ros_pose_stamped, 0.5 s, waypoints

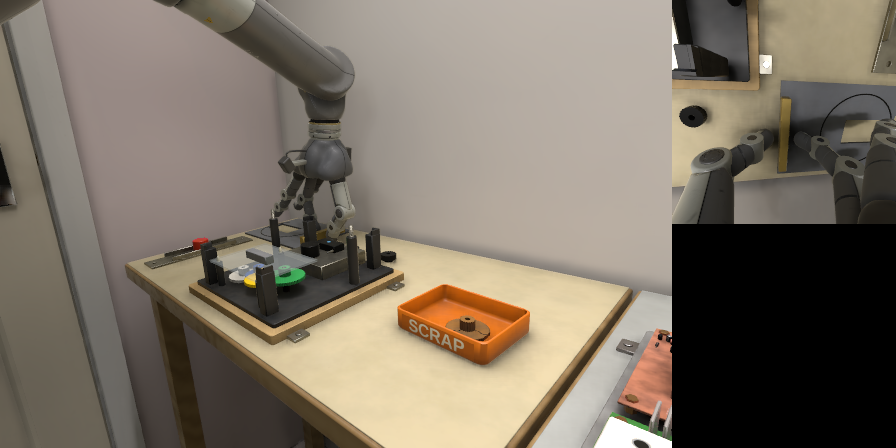R 741 80 828, 3 13 -99, 23 96 14, 27, tips 0 -26 176, 30 119 162, 0 24 178, -30 122 160. Camera 138 -383 1028, 79 56 -25, 57 -82 -7
pose: {position: {x: 0.7409, y: 0.0797, z: 0.8276}, orientation: {x: 0.115, y: 0.991, z: 0.068, w: 0.008}}
gripper: {position: 0.0267}
thumb: {thumb_x: 0.0000, thumb_y: -0.0262, thumb_z: 0.1759}
index: {index_x: 0.0303, index_y: 0.1190, index_z: 0.1620}
middle: {middle_x: 0.0000, middle_y: 0.0238, middle_z: 0.1779}
ring: {ring_x: -0.0303, ring_y: 0.1219, ring_z: 0.1595}

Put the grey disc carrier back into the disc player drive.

pose: {position: {x: 0.7407, y: 0.0804, z: 0.8274}, orientation: {x: 0.111, y: 0.991, z: 0.069, w: 0.009}}
gripper: {position: 0.0170}
thumb: {thumb_x: 0.0000, thumb_y: -0.0213, thumb_z: 0.1759}
index: {index_x: 0.0303, index_y: 0.1246, index_z: 0.1571}
middle: {middle_x: 0.0000, middle_y: 0.0185, middle_z: 0.1779}
ring: {ring_x: -0.0303, ring_y: 0.1249, ring_z: 0.1565}
